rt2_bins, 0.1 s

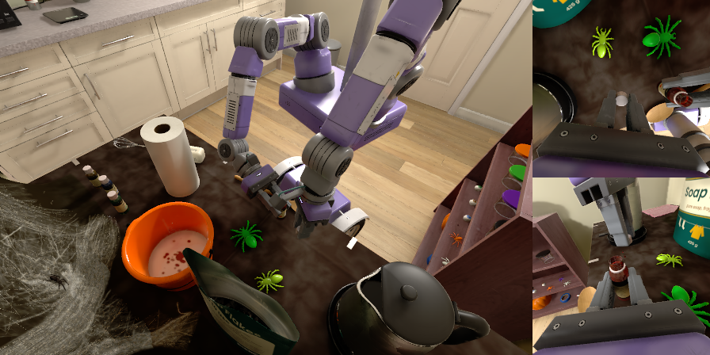R 449 236 79, -10 95 -31, 99 10 -1, 27. L 459 327 111, 13 2 -99, -37 -93 -7, 22. Camera 710 524 646, -38 -53 -75, -82 57 1

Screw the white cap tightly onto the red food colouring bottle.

0 126 128 121 128 128 128 209 124 114 131 130 121 120 218
